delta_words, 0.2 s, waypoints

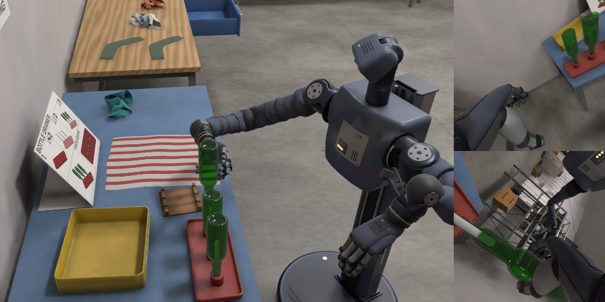R -35 888 1120, -31 1 -95, 95 0 -31, 54, tips 15 11 124, 21 81 125, 4 81 125, -12 81 122, -27 88 110. L 330 830 733, 0 100 0, 95 0 31, 76, tips 15 -1 124, 21 -92 125, 4 -92 125, -12 -93 122, -27 -93 108. Base. Camera 1163, 1 58 81, 100 -2 0

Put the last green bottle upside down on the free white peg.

R down 29 near 1 tipaway 0 close 14t500524496i500486498m500492499r500497500l500501500 L right 0 open 1t500501500i500500500m500500500r500500500l500498500 B500500500
